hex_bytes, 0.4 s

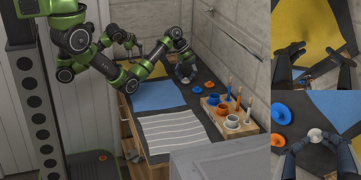R 221 817 1421, 0 100 0, -91 0 41, 29, tips 0 -24 146, 12 22 147, -12 23 147. L -24 798 1626, 33 94 8, 56 -26 79, 54, tips 0 36 146, 12 -35 146, -12 -35 146. Base. Camera 1649, -2 53 85, 100 5 0

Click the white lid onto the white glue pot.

80D7F180A800800800C4880080080080080080080080080080080080080080080092D800800800800800800800800800800800800
